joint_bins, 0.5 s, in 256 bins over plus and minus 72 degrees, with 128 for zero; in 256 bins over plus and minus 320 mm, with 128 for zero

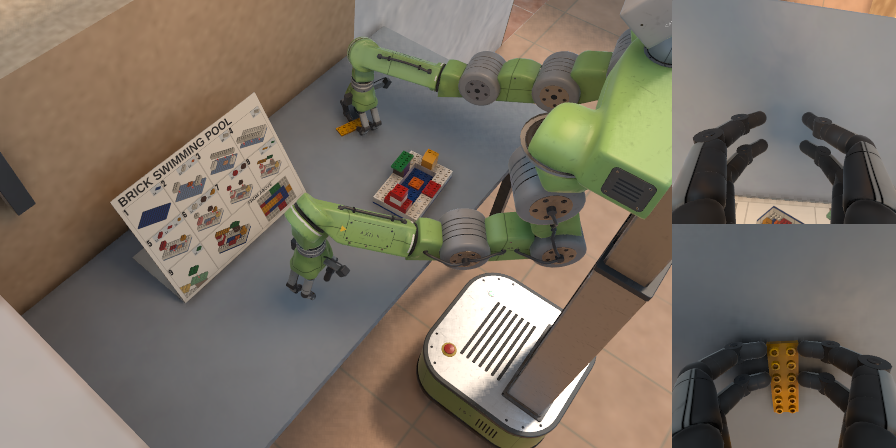R joints -14 51 9 29 34 -108 -112, 665 -55 -3, 0 0 -100, -94 34 0, 29, tips 19 -24 130, 18 21 130, -18 22 130, -18 -22 130. L joints 37 -22 89 40 52 -138 -71, 406 447 69, 0 0 -100, -8 100 0, 39, tips 19 27 147, 18 -28 146, -18 -27 146, -18 27 146. Torso joints 623. Base. Camera -45 920 1249, 36 -44 -82, -77 -64 0

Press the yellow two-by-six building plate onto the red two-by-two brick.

128 126 131 130 130 125 130 23 128 131 127 128 123 126 128 123 126 128 132 126 128 128 128 128 128 128 128 79 128 128 128 128 128 128 128 128 128 128 128 128 128 128 128 128
